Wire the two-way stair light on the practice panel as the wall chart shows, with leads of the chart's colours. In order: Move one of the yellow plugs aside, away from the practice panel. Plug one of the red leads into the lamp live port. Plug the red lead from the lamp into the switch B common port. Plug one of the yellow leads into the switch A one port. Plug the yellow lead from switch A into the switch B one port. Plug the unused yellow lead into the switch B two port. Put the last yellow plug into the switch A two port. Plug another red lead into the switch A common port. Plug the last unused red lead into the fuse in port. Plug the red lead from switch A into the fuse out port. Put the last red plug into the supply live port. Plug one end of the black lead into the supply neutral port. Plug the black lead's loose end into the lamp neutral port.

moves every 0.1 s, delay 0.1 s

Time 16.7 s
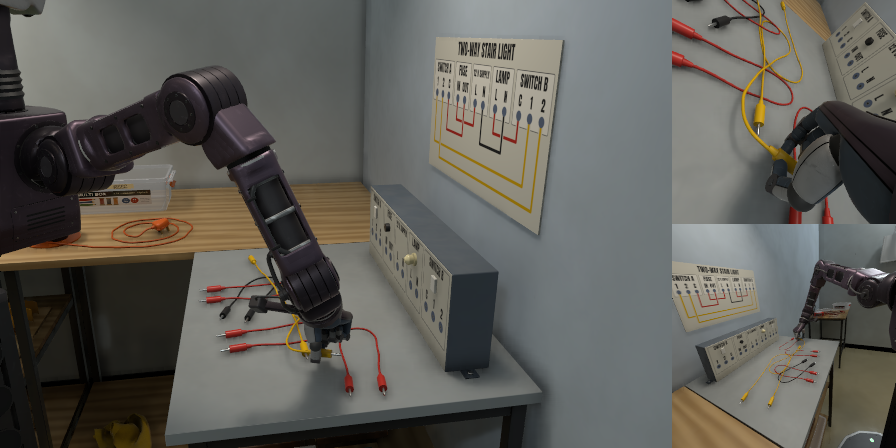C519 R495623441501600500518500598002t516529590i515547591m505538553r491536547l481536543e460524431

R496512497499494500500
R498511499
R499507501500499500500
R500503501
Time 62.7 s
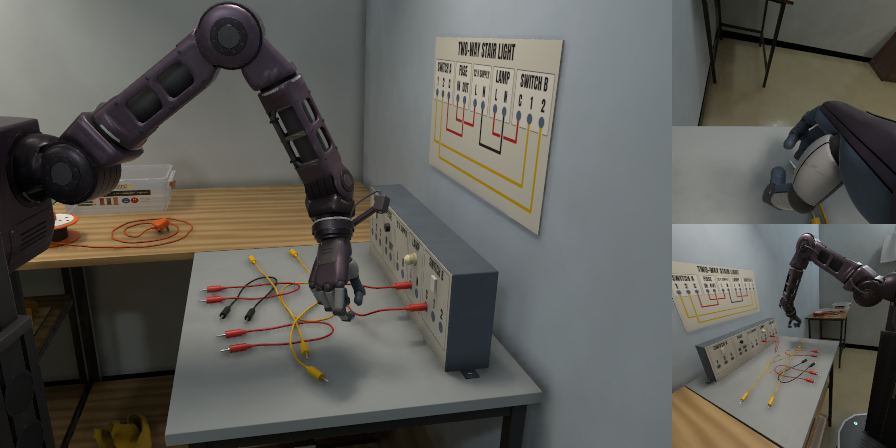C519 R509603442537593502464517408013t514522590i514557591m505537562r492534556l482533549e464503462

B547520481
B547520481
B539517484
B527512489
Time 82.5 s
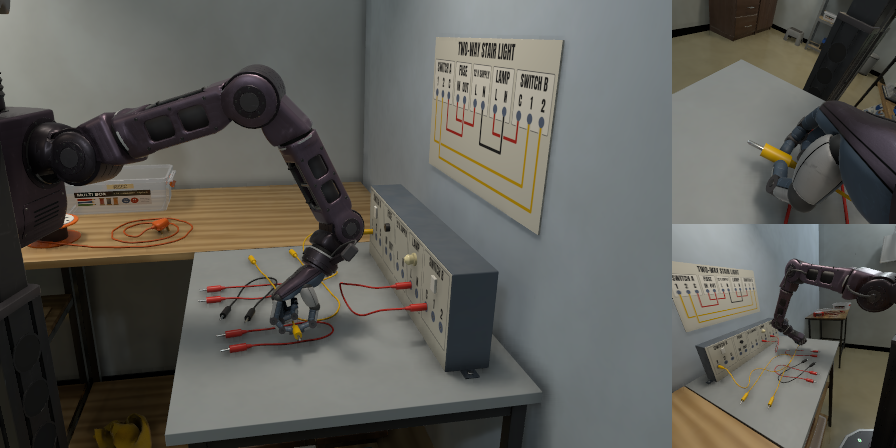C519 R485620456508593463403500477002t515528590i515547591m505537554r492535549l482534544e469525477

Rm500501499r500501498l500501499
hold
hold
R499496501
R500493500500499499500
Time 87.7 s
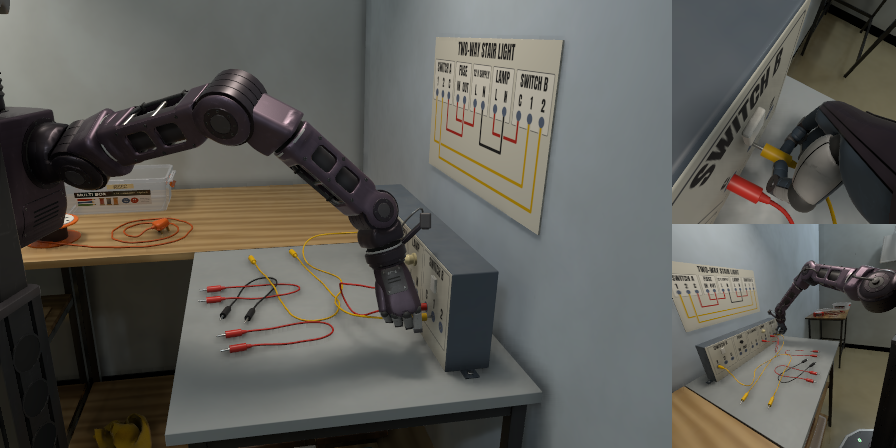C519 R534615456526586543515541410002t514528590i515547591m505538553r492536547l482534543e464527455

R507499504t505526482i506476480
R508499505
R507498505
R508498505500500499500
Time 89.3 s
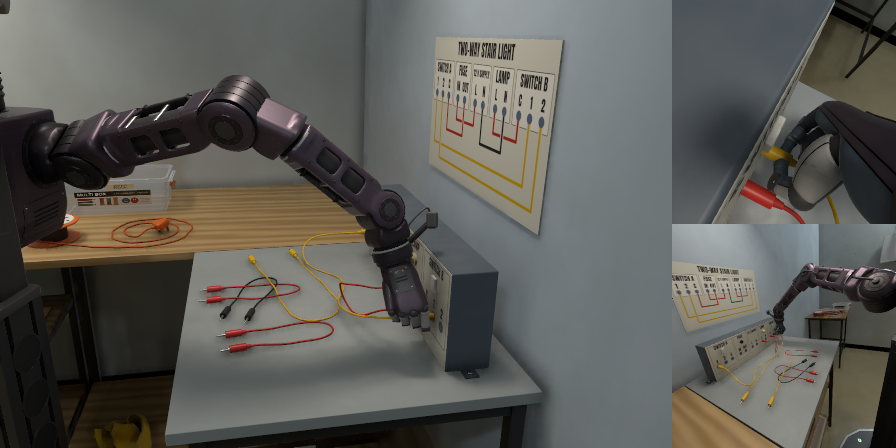C519 R537615457526586543515541410000t515530590i516548592m505538553r492536547l481535543e465529456

Rt502514492i503485491
Rt499500500i500499500
Rt500498500i500502500
R498500501t500496500i500504500
Rt500495500i499507499m500499502r500500501l500500501
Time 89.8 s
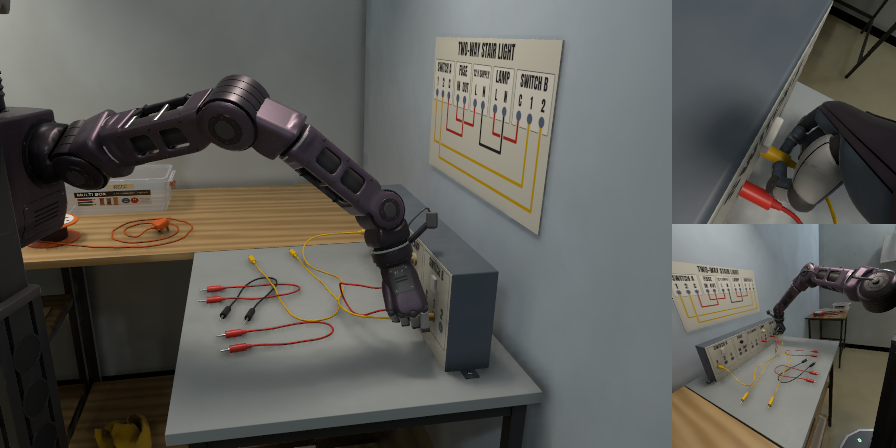C519 R537615457526586543515541410004t515527591i515550592m505538553r492536547l481535543e465529456

Rt499495500i499506499m500500505r500497503l501498504
Rt499498500i499503500m500500505r500498505l500499503
Rm500500505r500499503l501498505
R499498501t500501500m500500504r500500502
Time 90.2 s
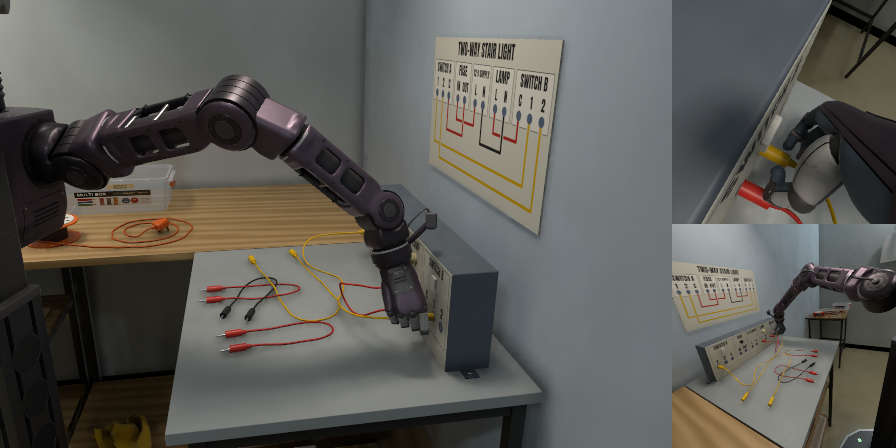C519 R537615457526586543515541410011t514523591i514556592m505537558r492534551l482534546e465529456

R498497500m500499504r500500502
R496494498
R493492497r500500502l500500501
R489490498500499500500r500500502
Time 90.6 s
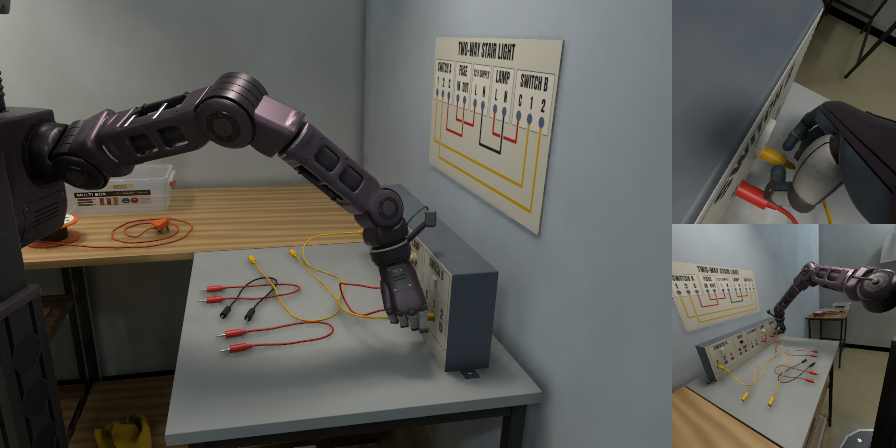C519 R536613456526586543515541410010t514524591i514555592m505536562r492534553l482533549e464528455

R485488500499497500500
R481488507498494499500r500500502
R477490515498491499500
R475493525497487499500t500498500i500502500
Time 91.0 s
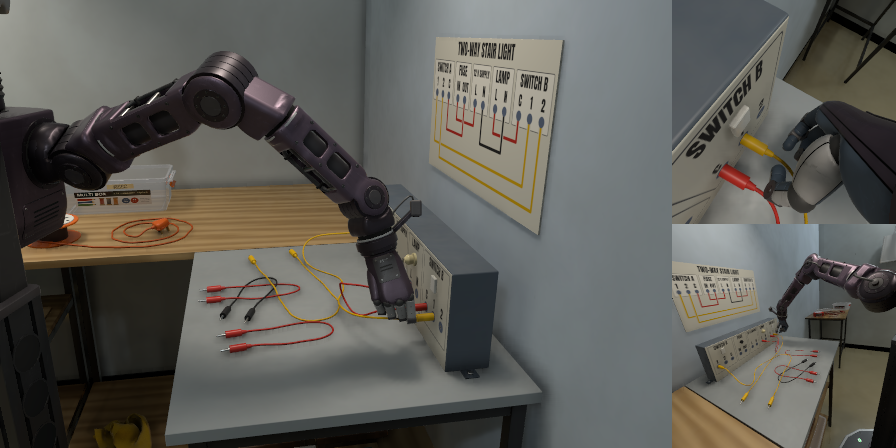C519 R528609458524587543522538410010t514524591i514555592m505536562r492534555l482533550e460518455

R473495535496483499500
R473498544496480498500e497479526
R474500550496477497500e499482534
R474503554496476497500e501487532
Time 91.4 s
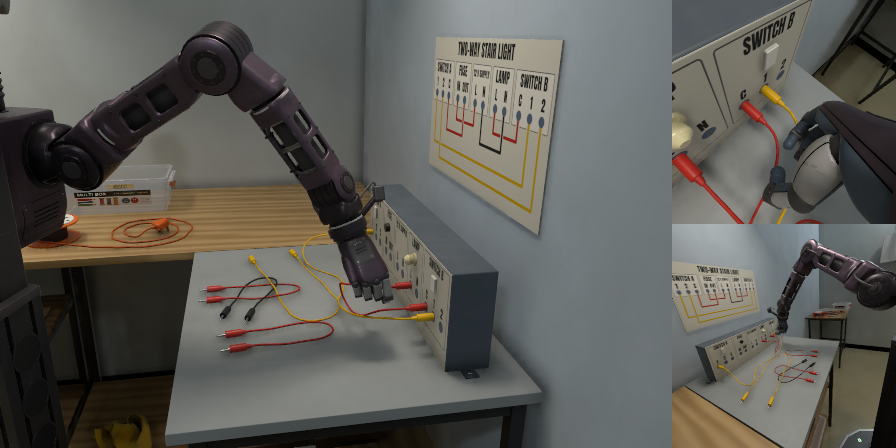C519 R518608474515589543547532418013t514522591i514557592m505536562r492534556l482533550e458509466

R473504556496475498500
R474503556497475497500
R475502554497475495500
R475501554498476495500
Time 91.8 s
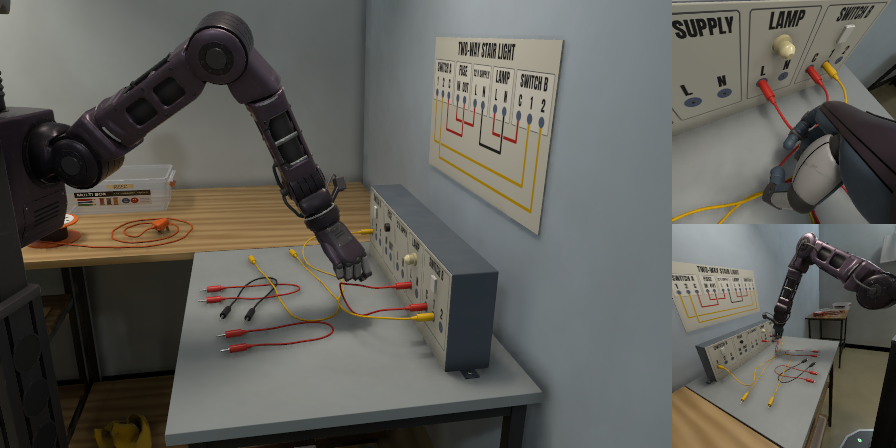C519 R508609494504591541572526435013t514522591i514557592m505536562r492534556l482533550e458507469

R475502555498476495500
R475502556498475495500
R475502555499475495500
R475502554499475494500e512517513
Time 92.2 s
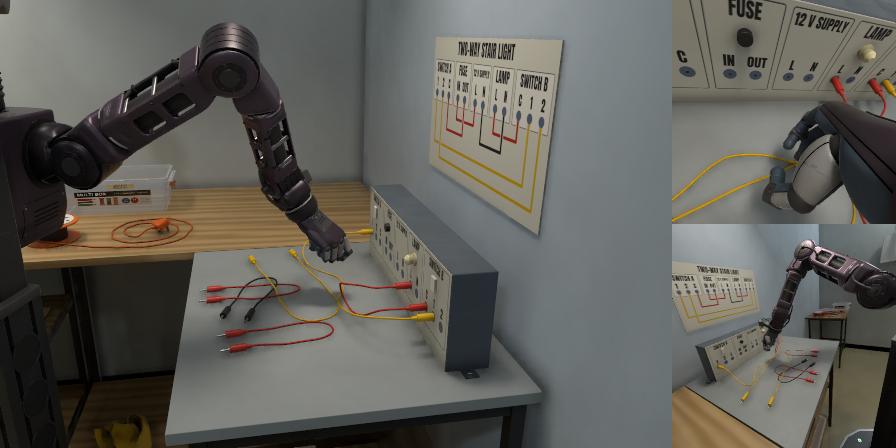C519 R496610519496592538593517467013t514522591i514557592m505536562r492534556l482533550e462513470

R474502555500475494500
R475504554500475494500
R478505549501475495500
R481507542502475495500
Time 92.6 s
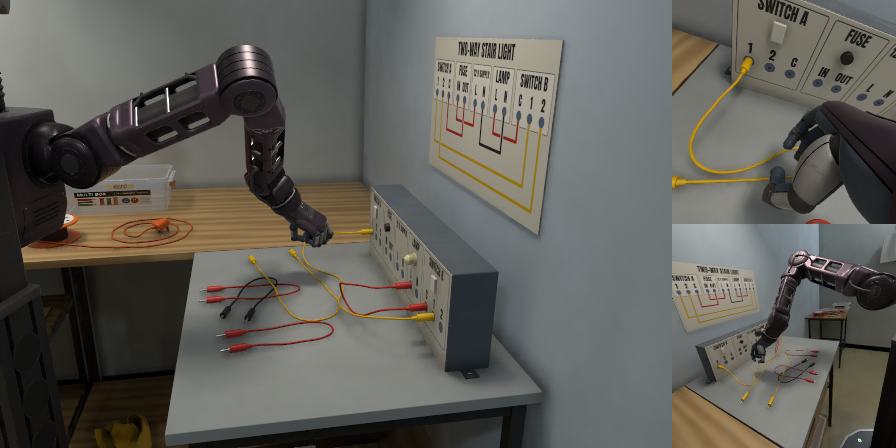C519 R487611538492593536599510497013t514522591i514557592m505536562r492534556l482533550e466520475

R484508535502476495500
R488508525502479495500
R492508517502483496500
R495507509502487497500
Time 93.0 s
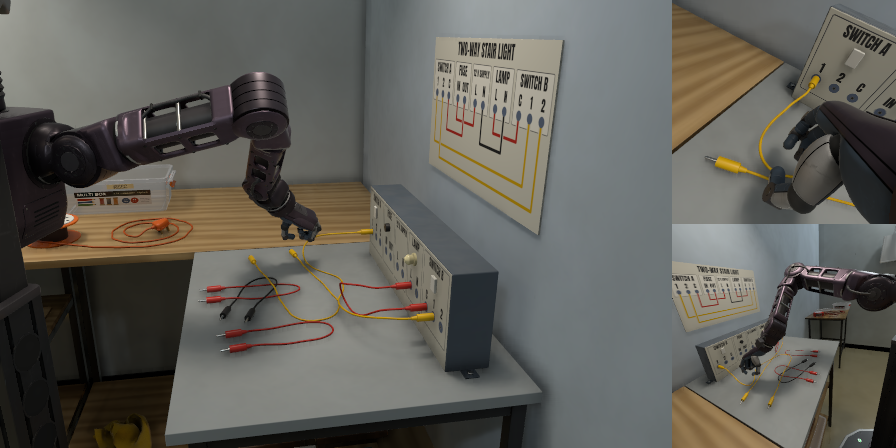C519 R481615551487593534596503529013t514522591i514557592m505536562r492534556l482533550e470530478

R498505504501491499500
R499503501501495500500
hold
R499500500
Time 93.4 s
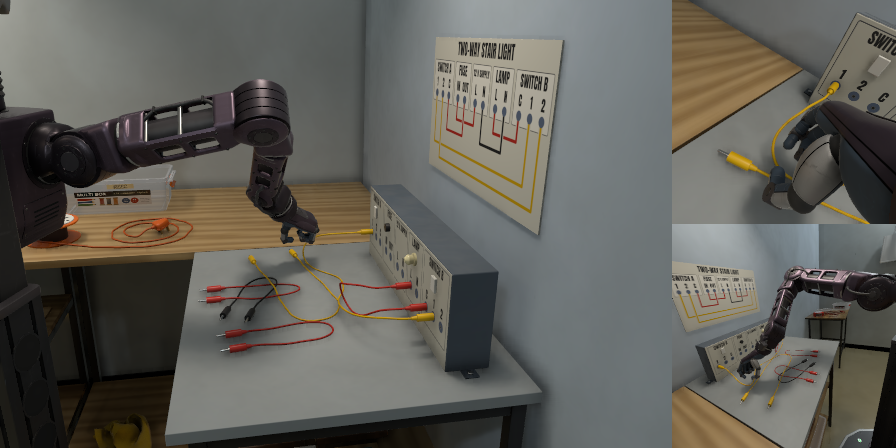C519 R480617553484593534592501540013t514522591i514557592m505536562r492534556l482533550e471533477

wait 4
R500500500
hold
hold
hold
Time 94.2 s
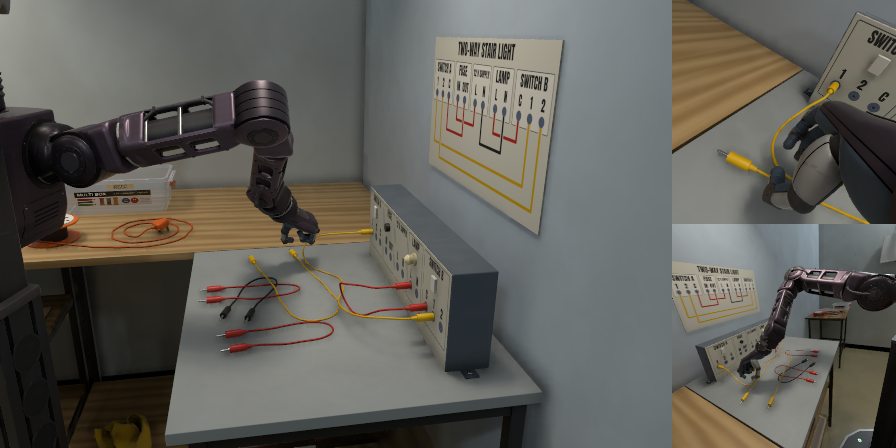C519 R480617553484593534592501540013t514522591i514557592m505536562r492534556l482533550e471533477

R498502502
R497505505500500499500
R495510510
R494515514
R493519515500499500500
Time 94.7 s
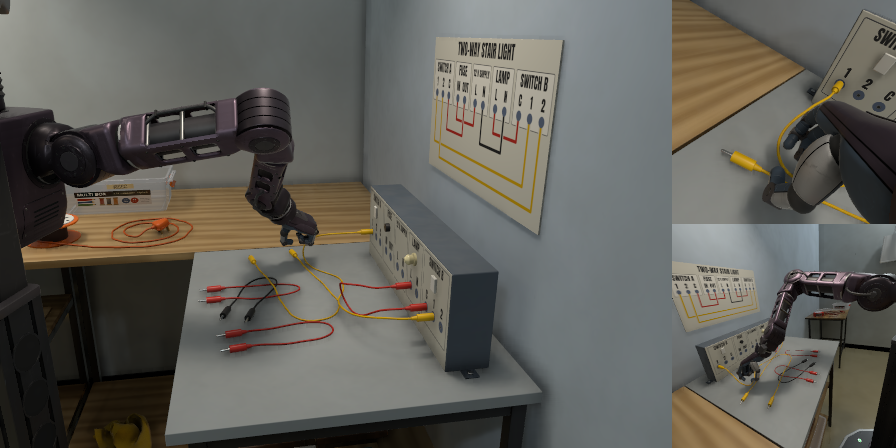C519 R479619555485593534592500540013t514522591i514557592m505536562r492534556l482533550e472537478

R494520514
R495517510
R497513506t500505500i500494500
R498508504
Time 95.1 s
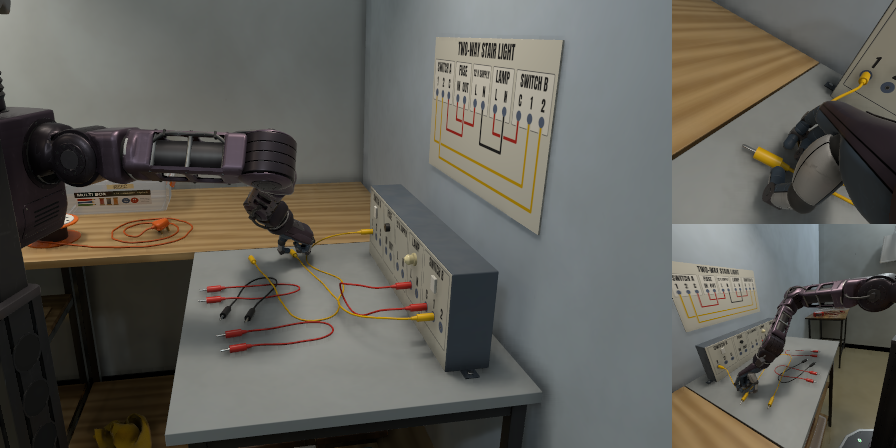C519 R477627560485593534591500541013t514522591i514557592m505536562r492534556l482533550e473553478

R498504502i501494500
Ri501494500
Ri501494500
R499500500t500501500i500496500
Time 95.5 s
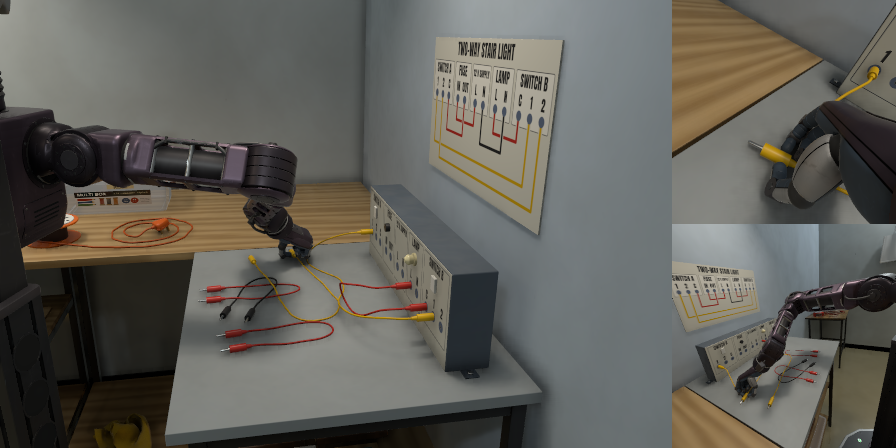C519 R477629561485593534591500541005t514527591i515551592m505536562r492534556l482533550e473557477

Rt501502498i501495497r500500499
Rt501510495i502489493m500500498r500500498l500500498
Rt502517491i504483489m500500497r500500497l501500498
R499498500t502518491i503484489
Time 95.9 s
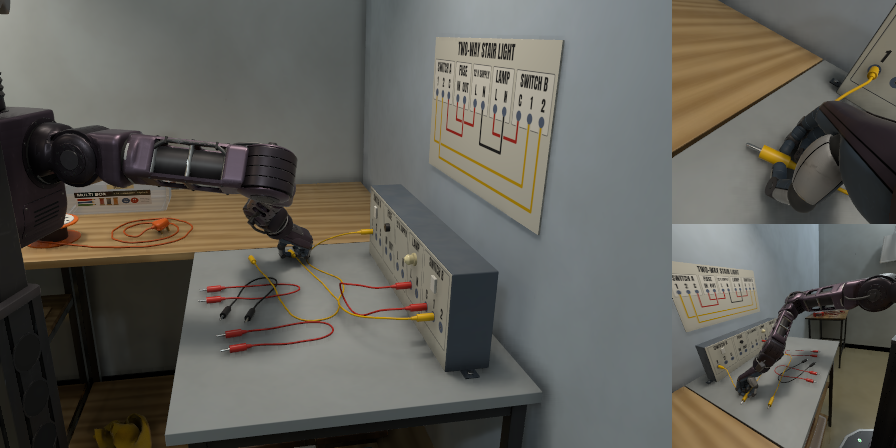C519 R477629561485593534591500541003t515527590i516547591m505536562r492534555l482533549e473557477

R499495500i504484489m500500497r500500498l501501498
R499491500t502518490i504483488m500500497r500500498
R499488500r500500498l500500498
R499485500m500500497r500500498l500500498
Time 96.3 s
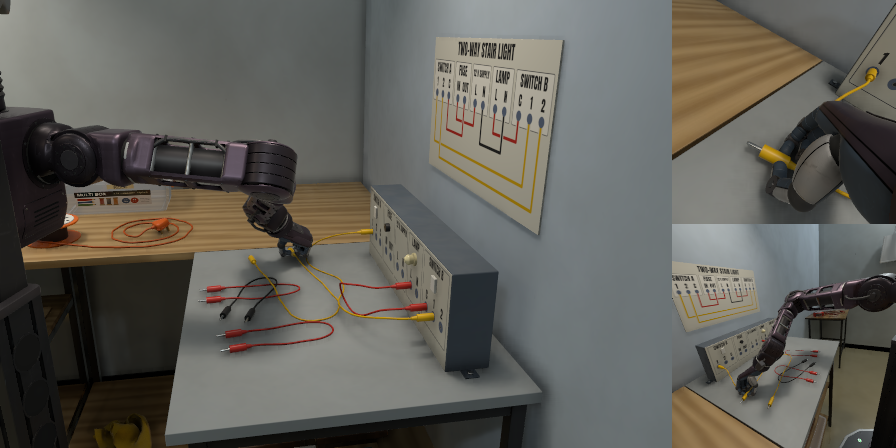C519 R477628561485593534591500541002t515528591i515547592m505536558r492534552l483534547e473555478

R499484500
R499485501m500500497r500500498l500500498
R499488501
R500493500
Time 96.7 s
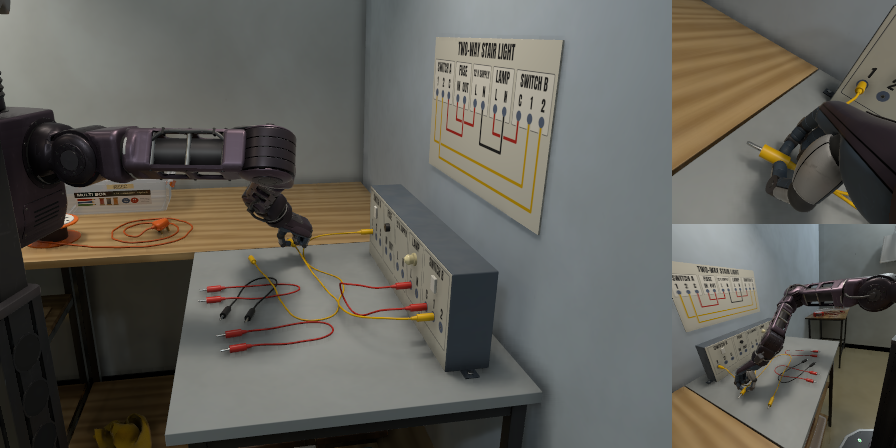C519 R476622561485593534591500541002t515528591i515547592m505536555r492533550l482534545e473549478

Ri504482488m500501499r500501498l500501499
R499499500
hold
hold
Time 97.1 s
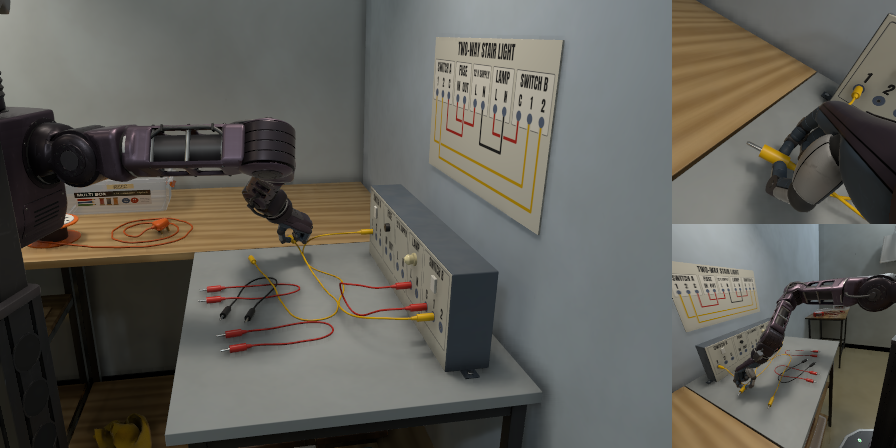C519 R477620561485593534591500541002t515528591i515547593m505537553r492534548l482534543e473547478

Rt502518489i504482487r499501499l500501499
R499498500
R499494500e499491503
R500488497500502500500e498479504
R502481491499504500500e496467502
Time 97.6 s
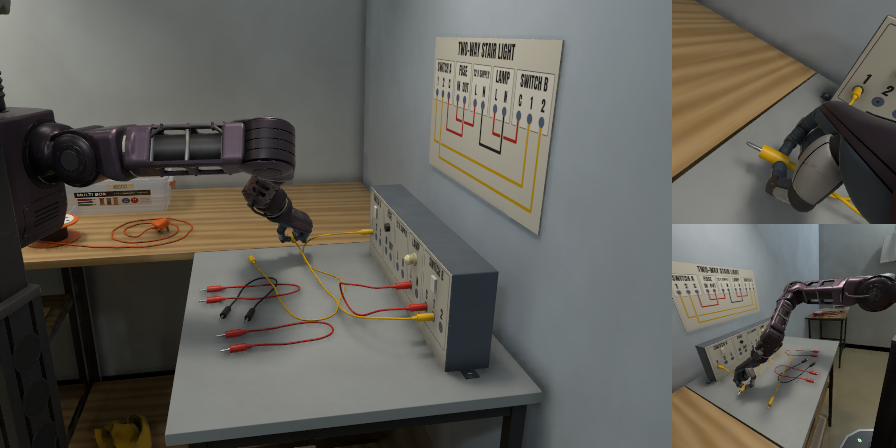C519 R477619561485593534591500541002t515528591i515547593m505537553r491535547l482535542e473546478

R506475482499507501500
R510472471499511502500
R513471461499515503500
R516472454498519504500
